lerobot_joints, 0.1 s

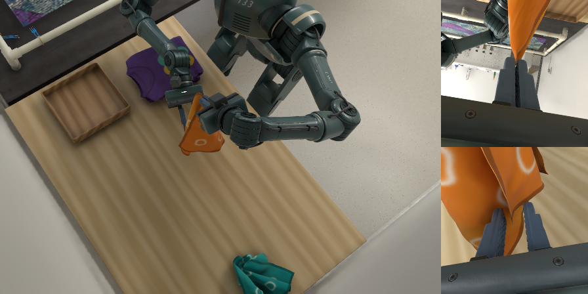R joints 58 9 -74 105 -148 43 32, 422 211 974, 36 86 -37, 91 -41 -5, 22. L joints 120 66 -92 83 150 -96 119, 419 270 1219, -7 -79 -61, 100 -9 0, 2. Torso joints 361. Base. Camera 789 751 2298, -28 -30 -91, -80 60 4
{"right_j1.pos": 57.5, "right_j2.pos": 8.7, "right_j3.pos": -73.9, "right_j4.pos": 104.8, "right_j5.pos": -147.5, "right_j6.pos": 42.9, "right_j7.pos": 32.1, "right_grip.pos": 20, "left_j1.pos": 120.4, "left_j2.pos": 65.9, "left_j3.pos": -92.2, "left_j4.pos": 83.2, "left_j5.pos": 150.2, "left_j6.pos": -95.8, "left_j7.pos": 119.5, "left_grip.pos": 2, "t1.pos": 360.9, "forward.pos": 0.0, "left.pos": 0.0, "turn_left.pos": 0.0}

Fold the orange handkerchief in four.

{"right_j1.pos": 57.7, "right_j2.pos": 8.3, "right_j3.pos": -74.3, "right_j4.pos": 104.1, "right_j5.pos": -147.7, "right_j6.pos": 42.5, "right_j7.pos": 32.3, "right_grip.pos": 20, "left_j1.pos": 120.3, "left_j2.pos": 65.9, "left_j3.pos": -92.2, "left_j4.pos": 83.3, "left_j5.pos": 150.1, "left_j6.pos": -95.8, "left_j7.pos": 119.5, "left_grip.pos": 0, "t1.pos": 361.4, "forward.pos": 0.0, "left.pos": 0.0, "turn_left.pos": 0.0}
